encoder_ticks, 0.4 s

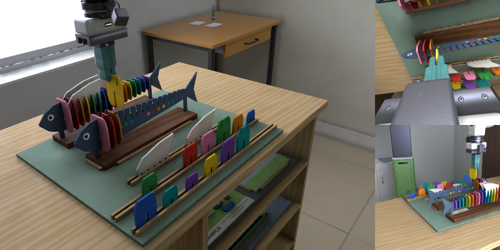R joints -79 72 86 59 -73 -84 -2, 747 425 999, -1 0 -100, 37 -93 0, 3. Torso joints 582. Camera 25 604 1259, 78 -40 -48, -47 -88 -2
1145,2867,3031,2718,1221,1091,2029,3,582

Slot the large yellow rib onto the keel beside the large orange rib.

1148,2856,3032,2708,1228,1101,2034,0,582
